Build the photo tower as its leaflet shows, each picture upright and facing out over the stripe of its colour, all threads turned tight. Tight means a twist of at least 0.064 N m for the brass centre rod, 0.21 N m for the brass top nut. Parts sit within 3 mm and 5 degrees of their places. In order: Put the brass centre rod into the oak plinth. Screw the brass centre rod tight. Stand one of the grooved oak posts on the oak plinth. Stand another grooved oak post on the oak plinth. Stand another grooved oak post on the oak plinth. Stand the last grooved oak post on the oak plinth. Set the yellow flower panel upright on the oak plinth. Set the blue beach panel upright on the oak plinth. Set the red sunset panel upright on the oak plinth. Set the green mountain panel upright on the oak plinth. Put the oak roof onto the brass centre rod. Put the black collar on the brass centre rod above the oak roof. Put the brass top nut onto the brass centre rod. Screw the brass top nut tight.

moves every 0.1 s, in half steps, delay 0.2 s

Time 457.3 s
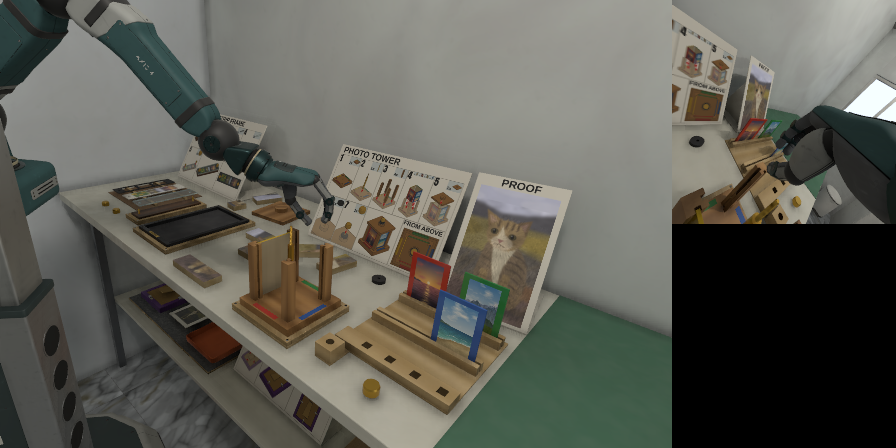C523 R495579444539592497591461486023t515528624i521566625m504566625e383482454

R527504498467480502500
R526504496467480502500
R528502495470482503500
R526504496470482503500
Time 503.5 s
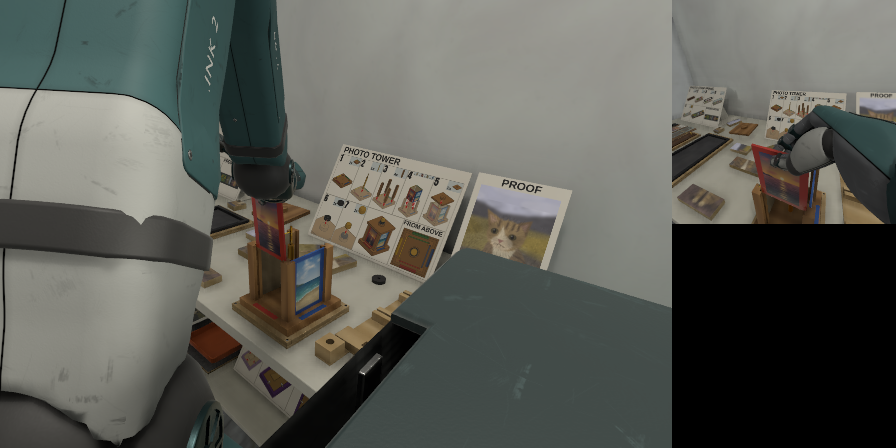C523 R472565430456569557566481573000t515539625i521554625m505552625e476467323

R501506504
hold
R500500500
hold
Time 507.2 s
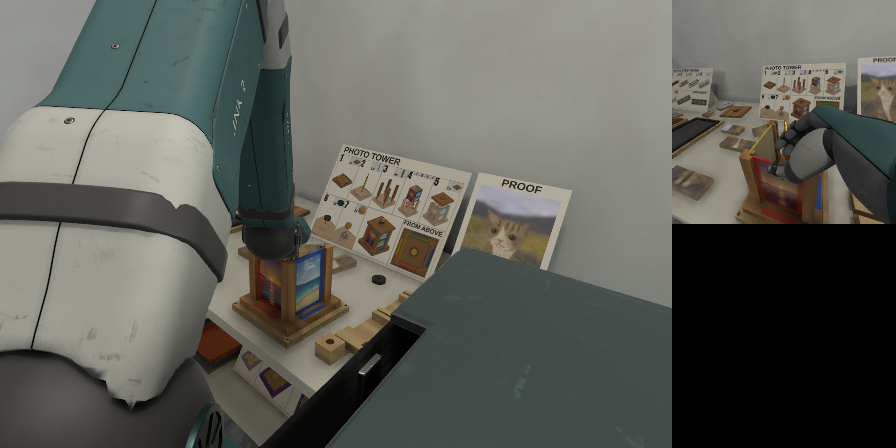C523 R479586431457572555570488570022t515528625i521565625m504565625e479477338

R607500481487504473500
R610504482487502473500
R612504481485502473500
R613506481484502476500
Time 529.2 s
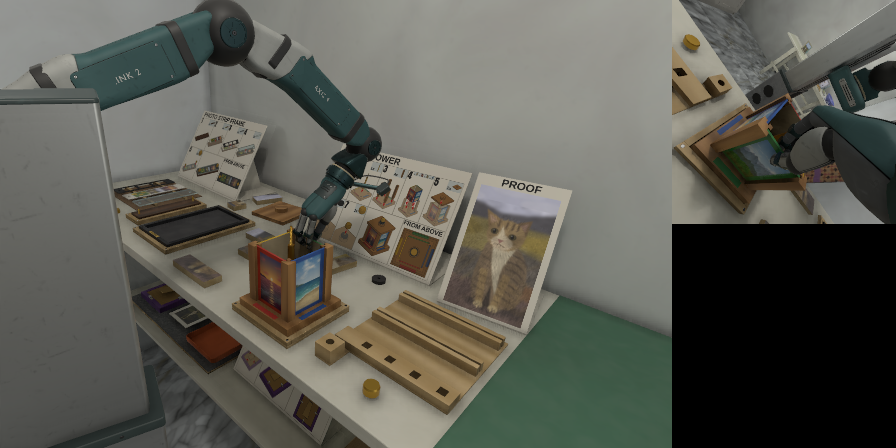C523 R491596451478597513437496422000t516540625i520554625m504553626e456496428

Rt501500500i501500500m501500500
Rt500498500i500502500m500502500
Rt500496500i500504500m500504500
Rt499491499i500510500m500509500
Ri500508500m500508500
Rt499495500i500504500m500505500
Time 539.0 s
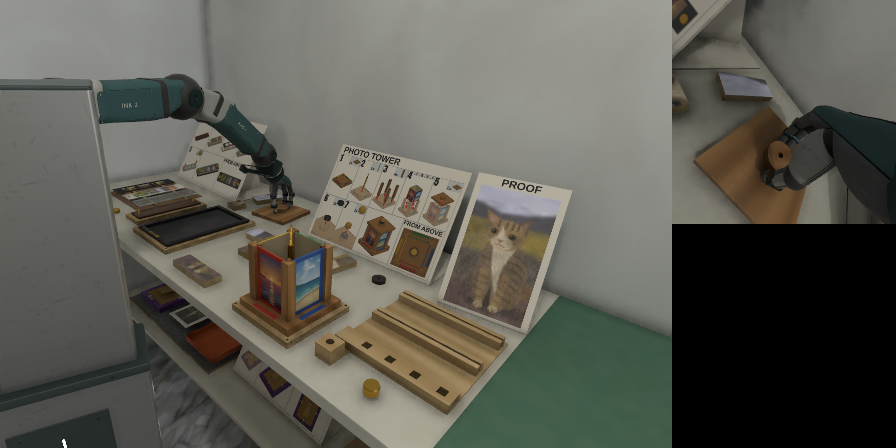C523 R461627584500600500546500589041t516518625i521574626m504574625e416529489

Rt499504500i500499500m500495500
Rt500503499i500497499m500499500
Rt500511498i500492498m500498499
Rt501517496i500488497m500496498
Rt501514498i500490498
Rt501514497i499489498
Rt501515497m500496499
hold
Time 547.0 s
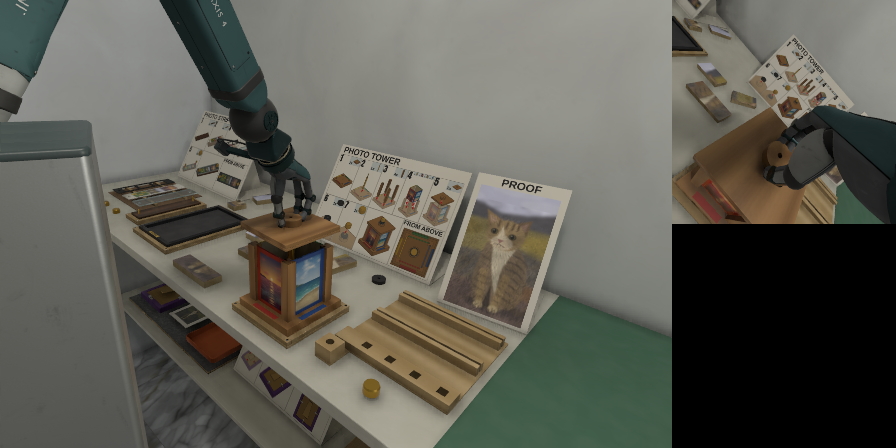C523 R482579442500600500556500583035t517520624i521570625m504570625e439457371

R500510500
R499512498
R500512500
R500510500
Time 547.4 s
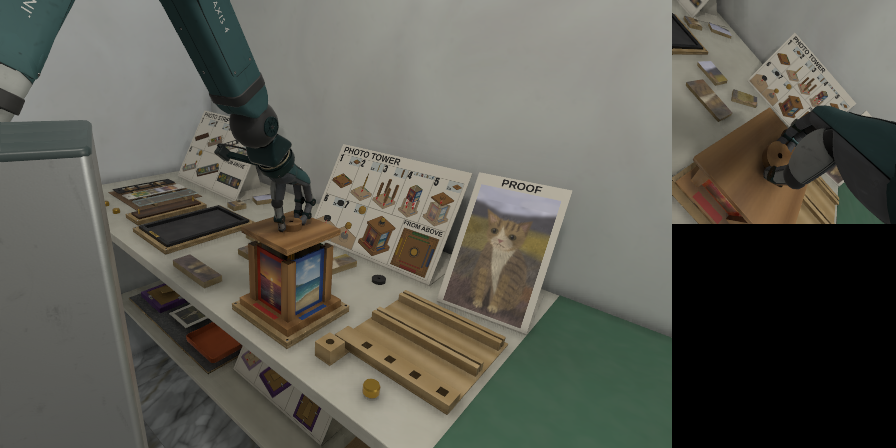C523 R482581442500600500556500583035t516520624i521571626m504570625e440458372

R500510500
R499510498
R500510500
R500510500
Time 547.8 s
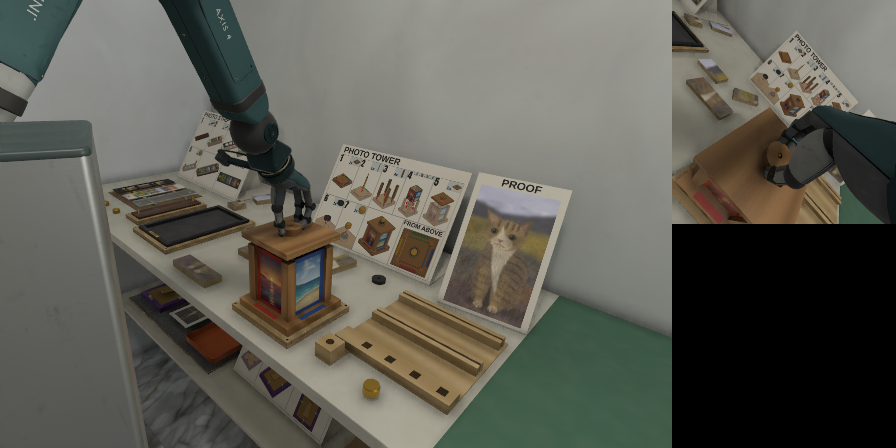C523 R482584442500600500556500583035t516521625i521571626m504570625e441459374

R500510500
R500510500
R500510500
R500510500
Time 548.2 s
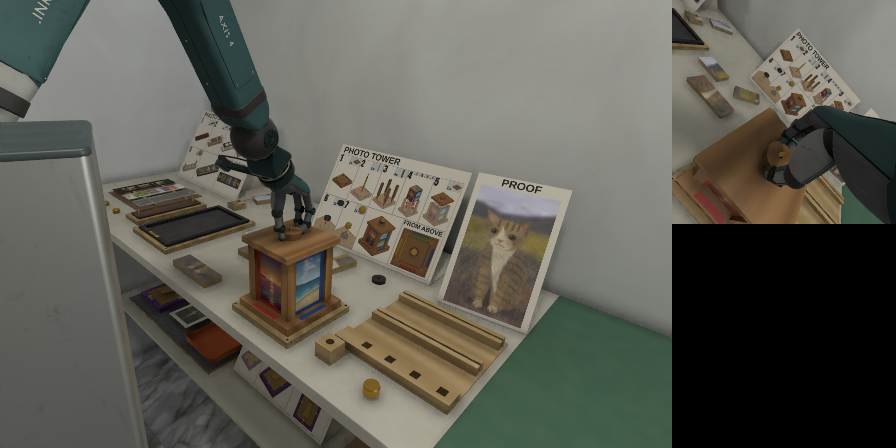C523 R482586442500600500556500583035t516521625i521571626m504570625e442460375

R499508498
R500500500500500500500
hold
hold
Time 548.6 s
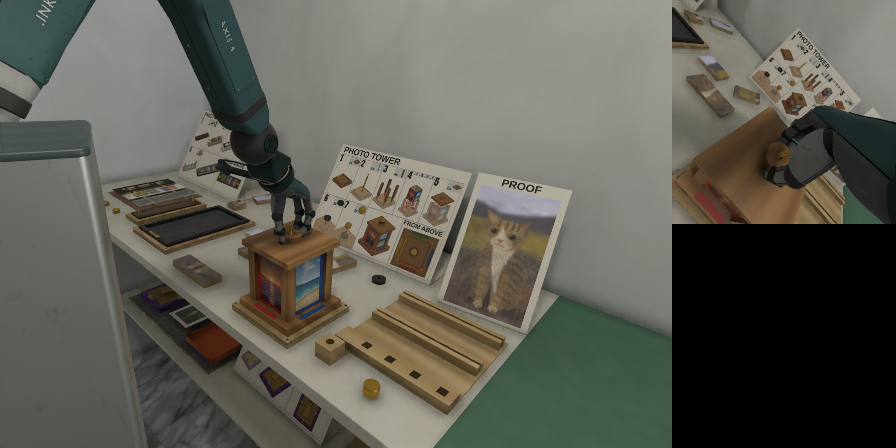C523 R482587442500600501556499583035t516520625i521570626m504570625e442461376

hold
hold
hold
R500498500
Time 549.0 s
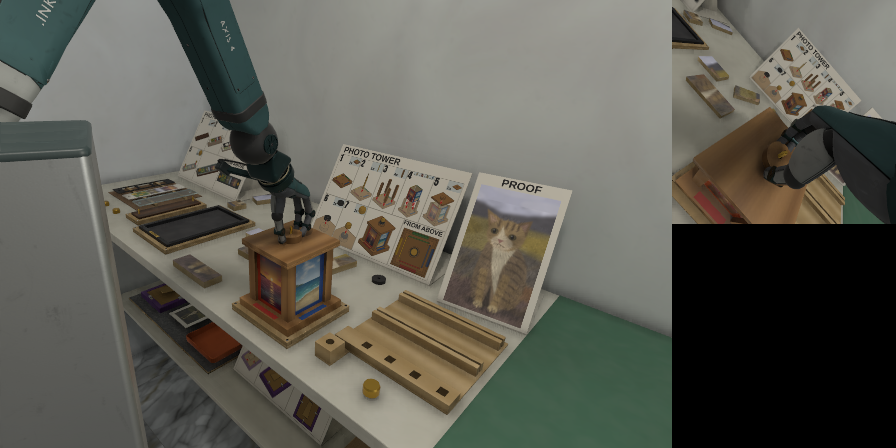C523 R482587442500600501556499583035t516520625i521570626m504570625e442461376

R500494500496500501500
R502490499494500502500
hold
R500496500498500501500
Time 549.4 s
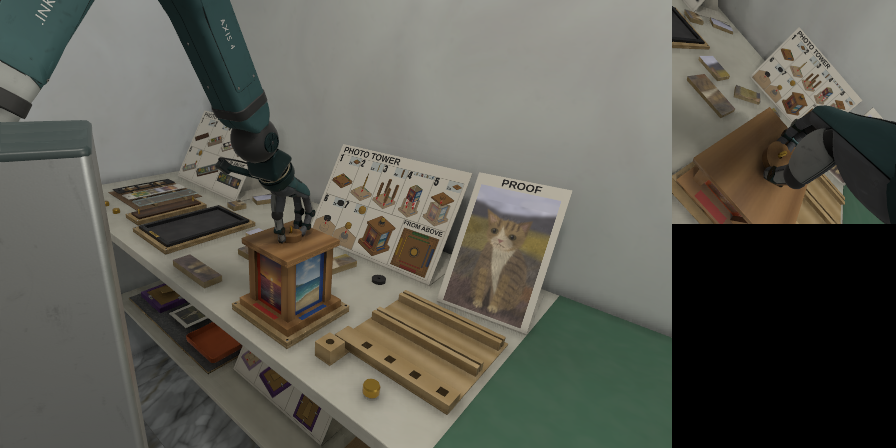C523 R482586442499600499556502583035t516520625i521570626m504570625e442460375

hold
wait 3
R500500500502500499500
hold
hold
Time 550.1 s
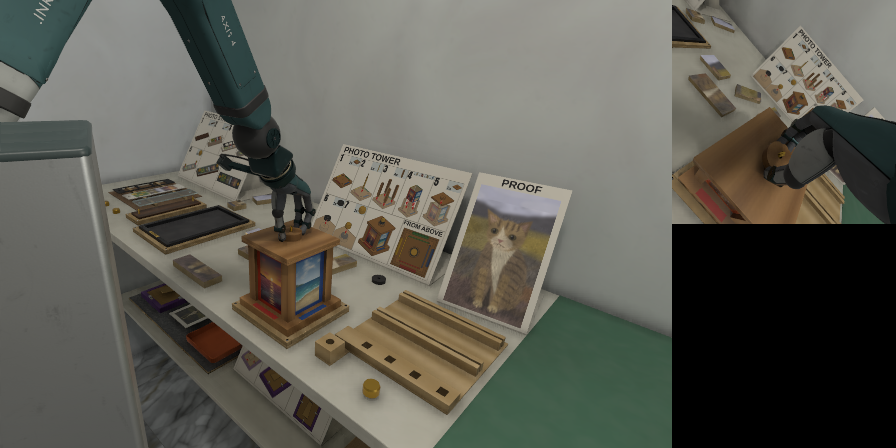C523 R482586442499600498556502583035t516520625i521570626m504570625e442460375

R500502500
R500506500
R500508500
R500510500t500520495
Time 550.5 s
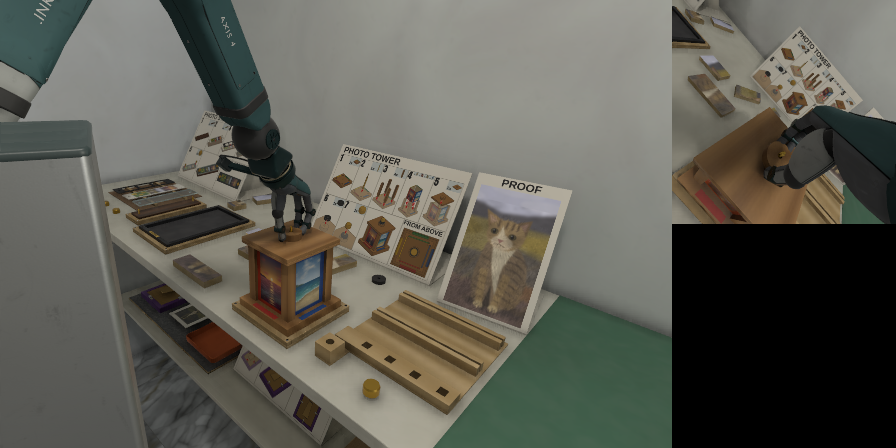C523 R482586442499600499556501583035t516520625i521570626m504570625e442461376

R500508500
R500498500
hold
hold
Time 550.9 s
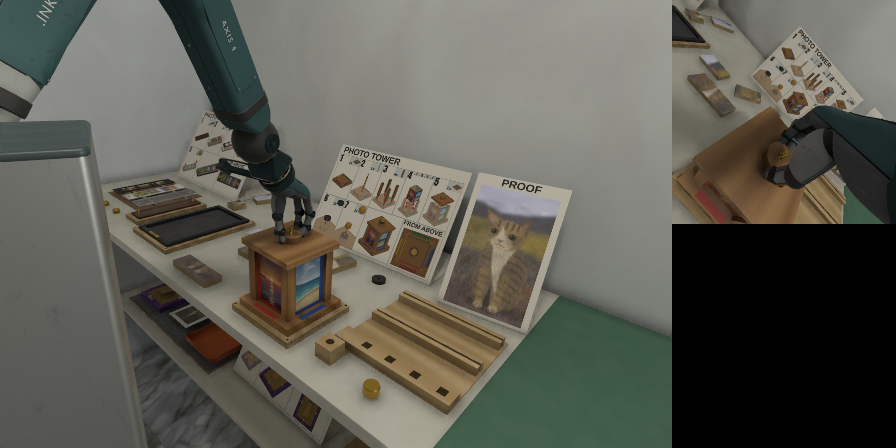C523 R482587442500600500556500583035t515520625i521570626m504570625e442461376

hold
hold
hold
R501496497499498498500
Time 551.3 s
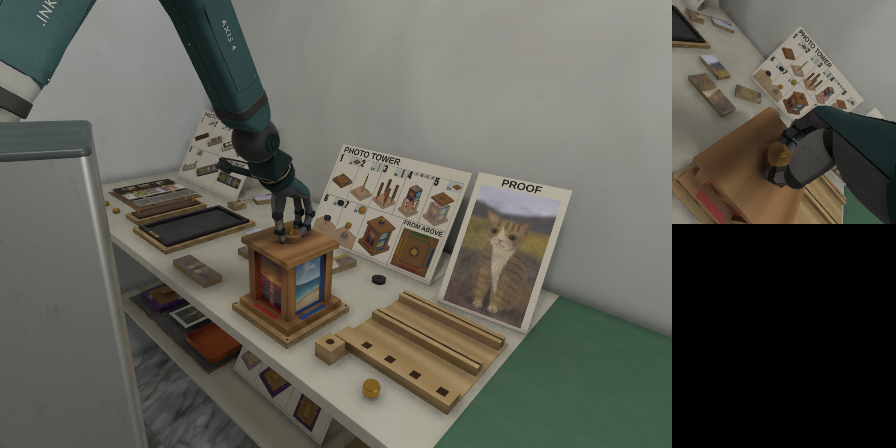C523 R482587442499600499556501583035t515520625i521570626m504570625e442461376

R501490497499496496500
hold
hold
R500500500498500501500
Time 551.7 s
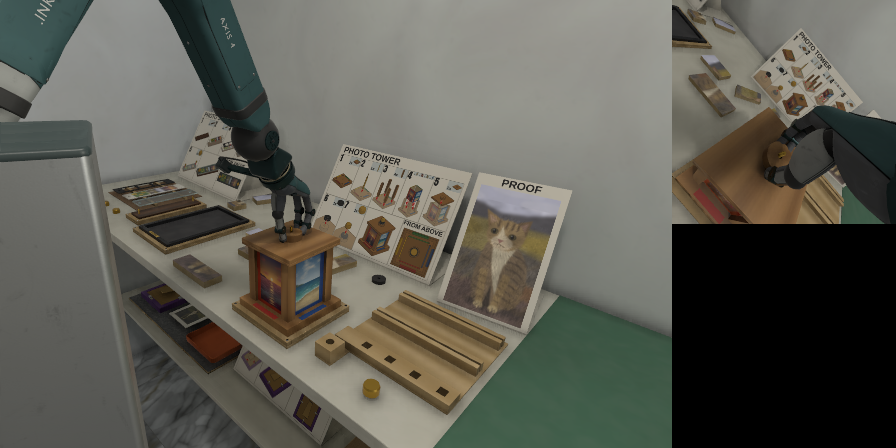C523 R482586442501600499554500584035t515521625i521570626m504570625e442460375

hold
hold
hold
R499500498502502499500
R499500498503504501500
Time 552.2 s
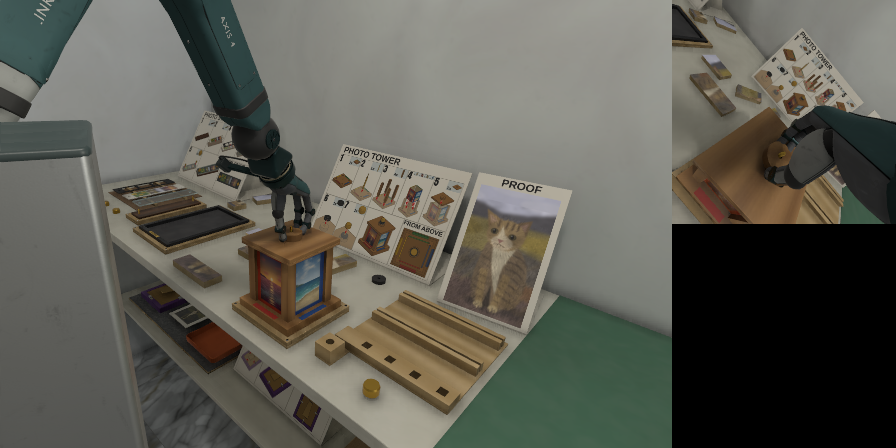C523 R482586442500600498554501584035t515521625i521571626m504570625e442460375

hold
hold
R500504500
R500508500
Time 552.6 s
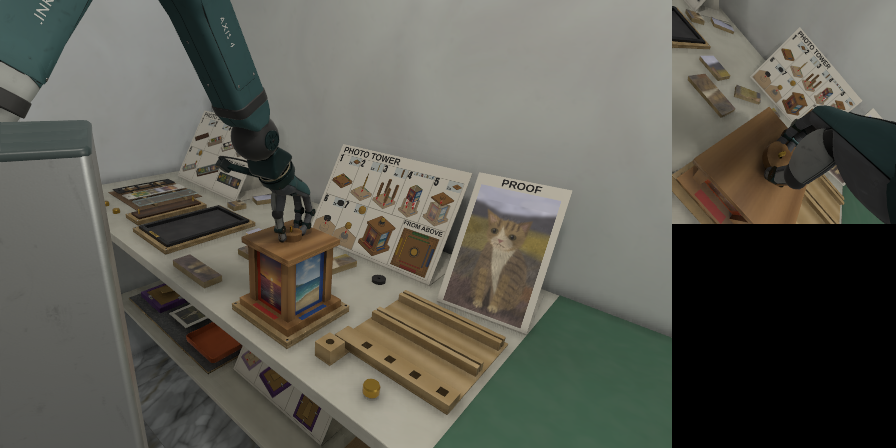C523 R482586442500600499556501583035t515521624i521571626m504570625e442460375

R500510500
R500508500
R500500500500500500500
hold
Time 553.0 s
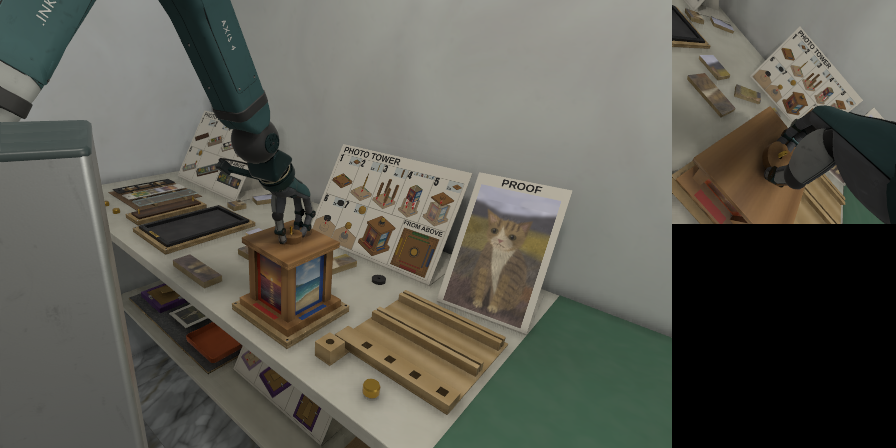C523 R482587442500600500556500583035t515520625i521570626m504570625e442461376

hold
hold
hold
Rt502520495
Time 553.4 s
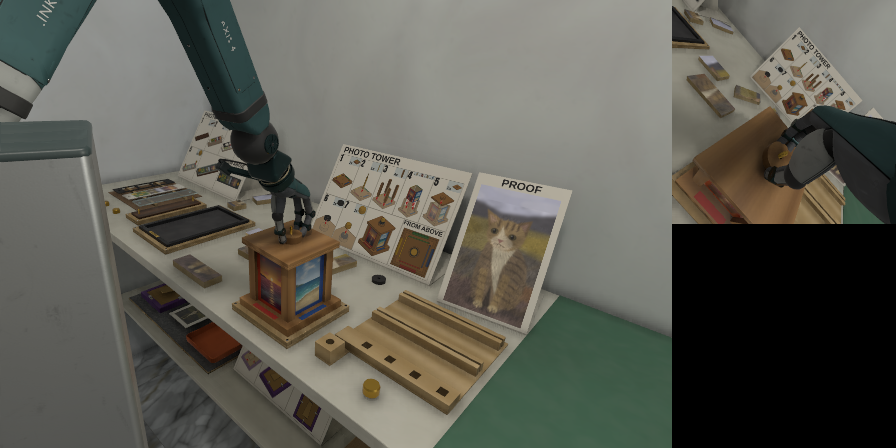C523 R482587442500600500556500583035t515520624i521570626m504570625e442461376

hold
R502496499498500501500
R501492497496500501500
R501492497
R500494500498500501500
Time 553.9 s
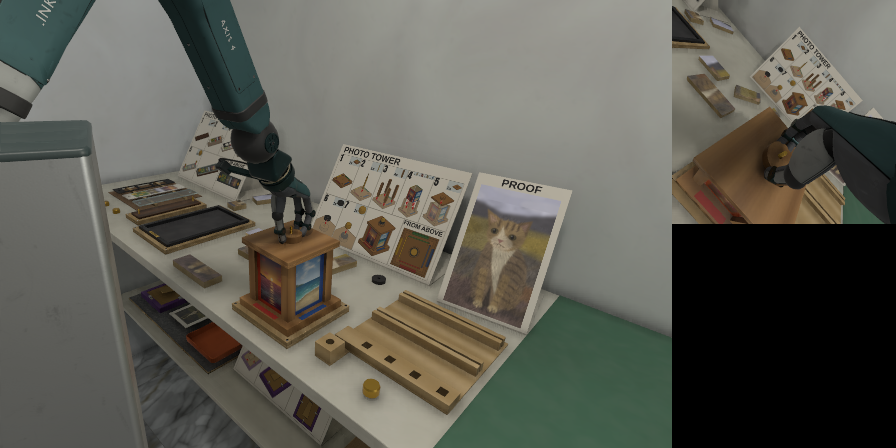C523 R482586442499600499556501583035t515521624i521571626m504570625e442461376

hold
hold
hold
hold
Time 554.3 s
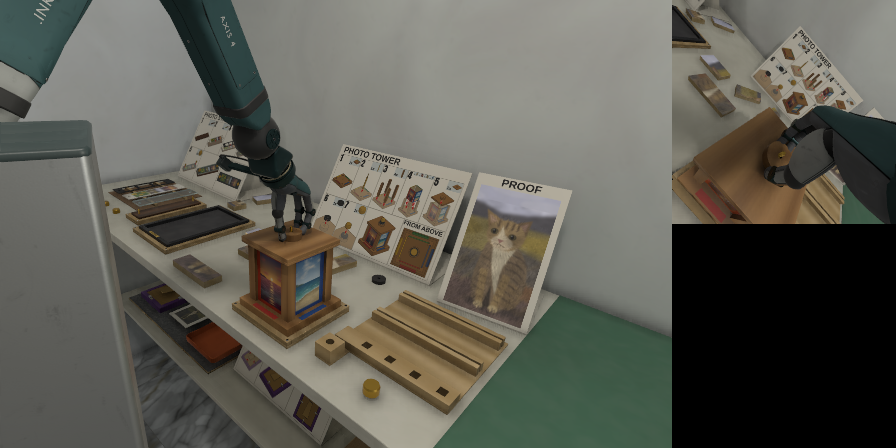C523 R482586442499600499556502583035t515521624i521571626m504570625e442460375

R500500500502502499500
hold
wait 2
R500504500
R500508500
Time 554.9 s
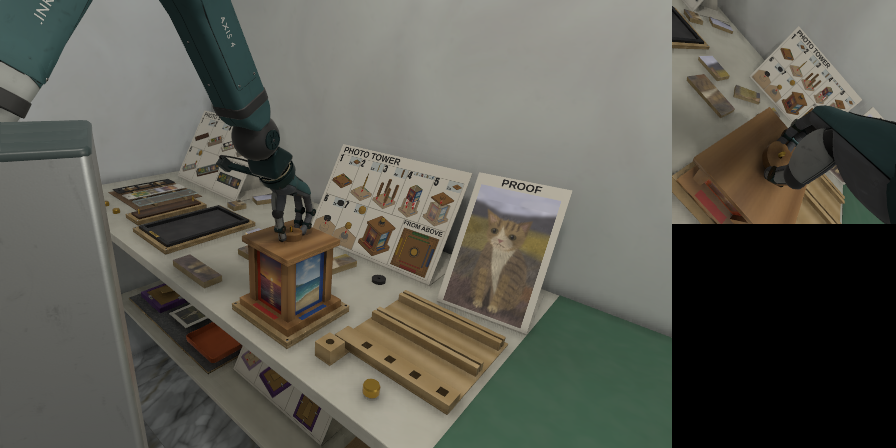C523 R482586442499600499556501583035t515521624i521571626m504570625e442460375

R500510500
R500506500
R499506498500500500500
R500498500
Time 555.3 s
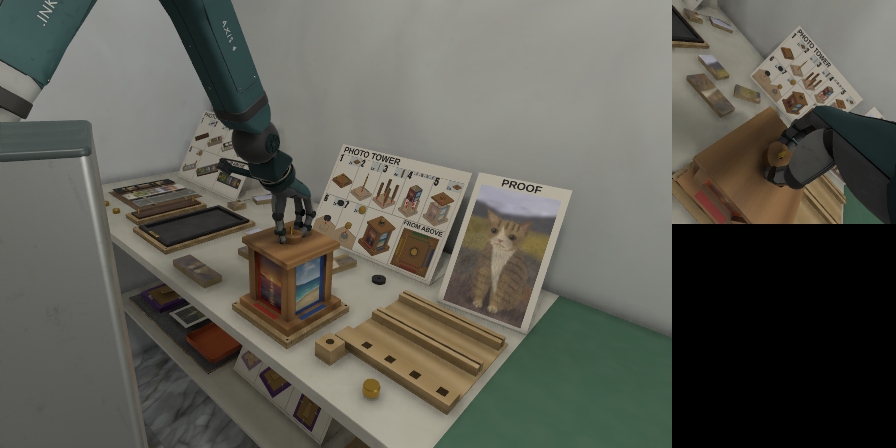C523 R482587442499600500556500583035t515520624i521570626m504570625e442461376

hold
hold
R502500499
hold
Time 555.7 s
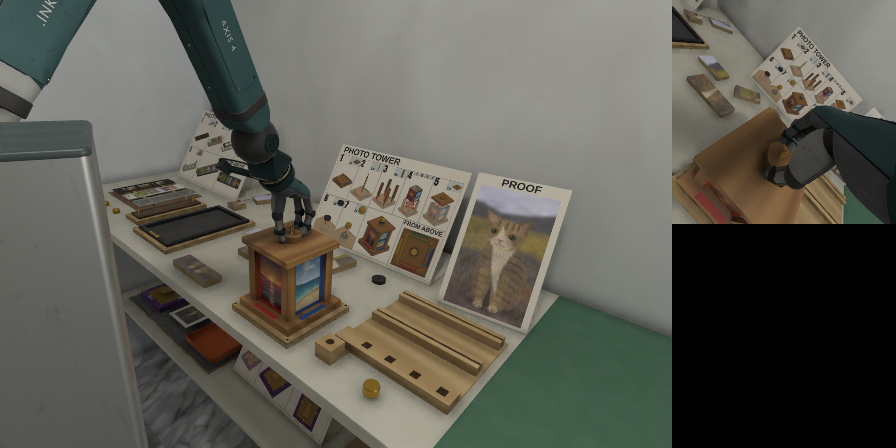C523 R482587442499600500556500583035t515521624i521570626m504570625e442461376

hold
R499494498497498499500
R499490496
R499492498499498498500
hold
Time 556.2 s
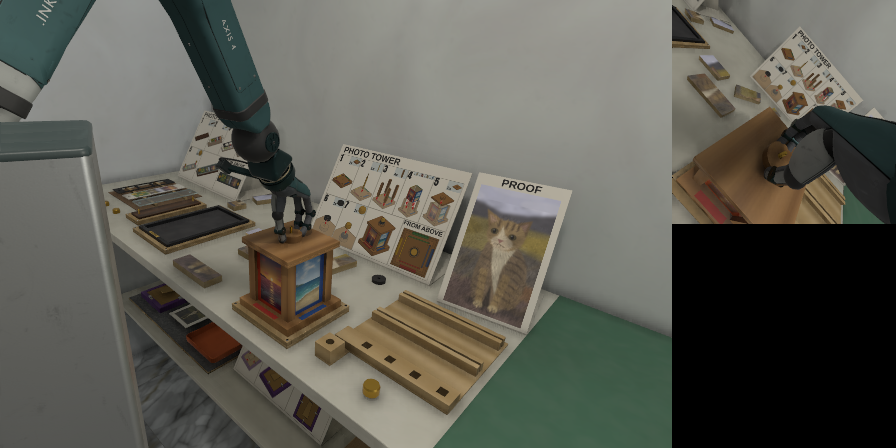C523 R482586442500600499555501583035t515521624i521571626m504570625e442460375

hold
hold
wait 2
R502500499500502500500
hold
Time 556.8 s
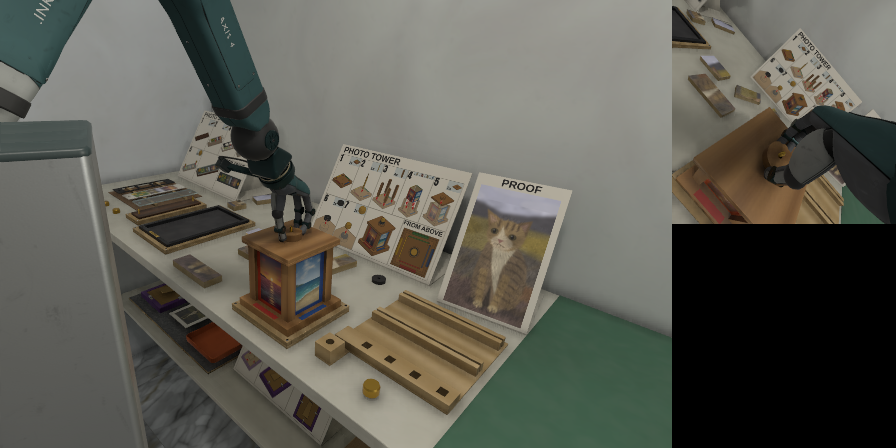C523 R482586442500600499555500584035t515521624i521571626m504570625e442460375

R500498500
R500500500500500500500
R500506500
R500510500
R500510500
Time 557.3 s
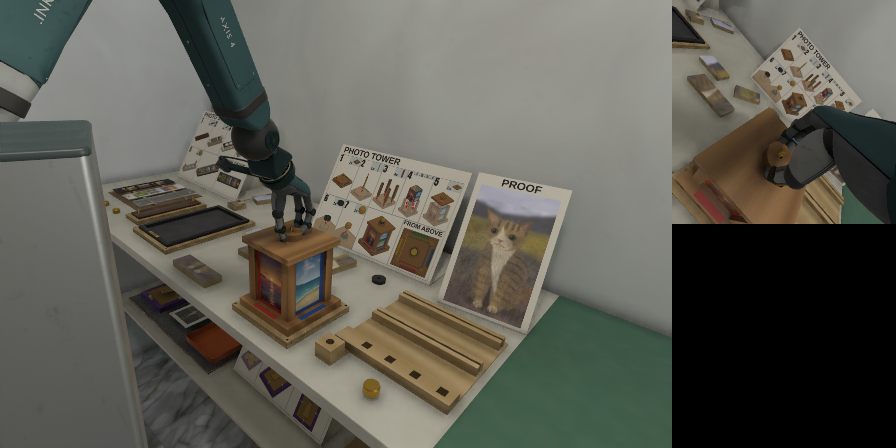C523 R482586442500600500555500583035t515521624i521571626m504570625e442461376

R500506500
R500498500
hold
hold
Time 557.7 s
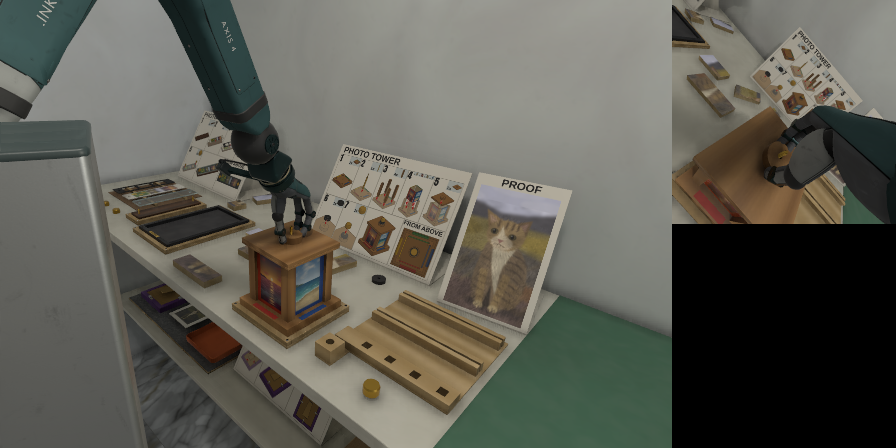C523 R482587442500600500555500583035t515521624i521570626m504570625e442461376

hold
hold
hold
R501496497
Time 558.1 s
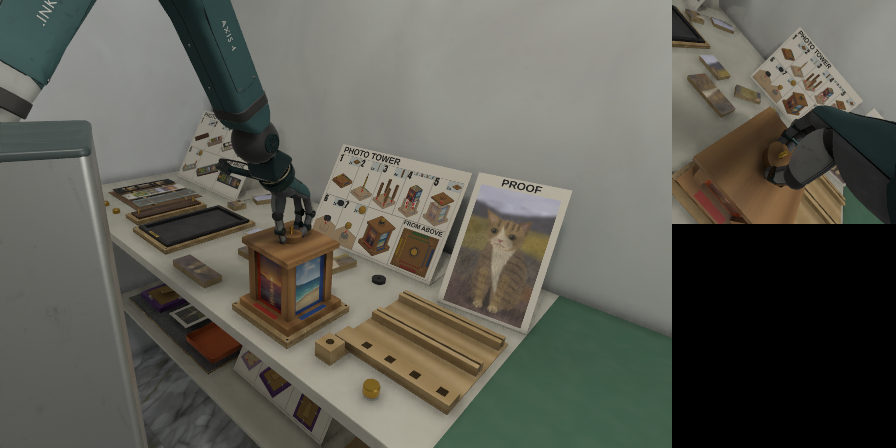C523 R482587442500600500555500583035t515521624i521570626m504570625e442461376

R499490498497498499500
R499492498
hold
hold
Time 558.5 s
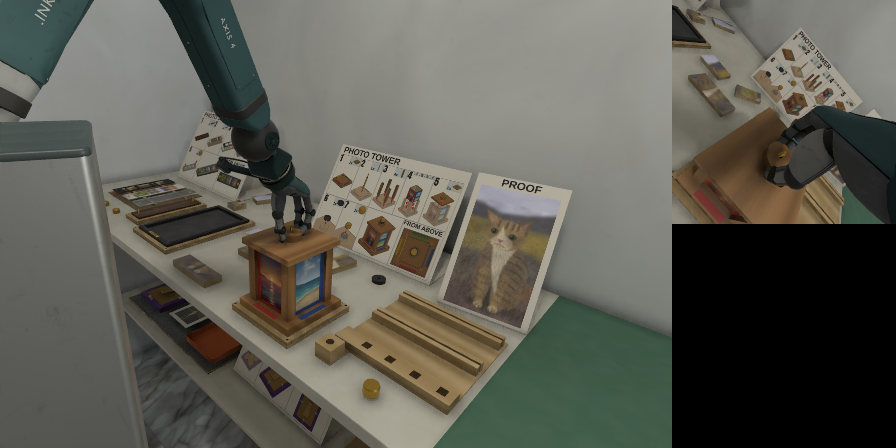C523 R482586442500600499555501584035t515521624i521571626m504570625e442460375

hold
hold
R500500500502500499500
R498502501
hold
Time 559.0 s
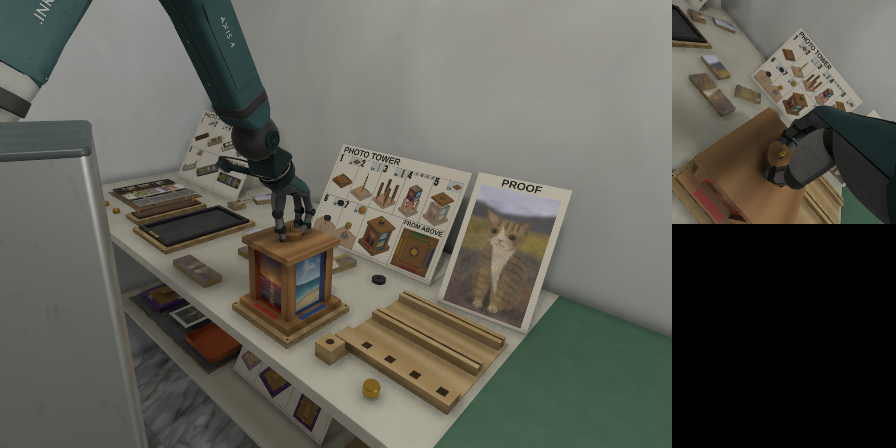C523 R482586442501600500555500584035t515521624i521571626m504570625e442460375

hold
R500500500500502500500
hold
hold
R500498500500500500500
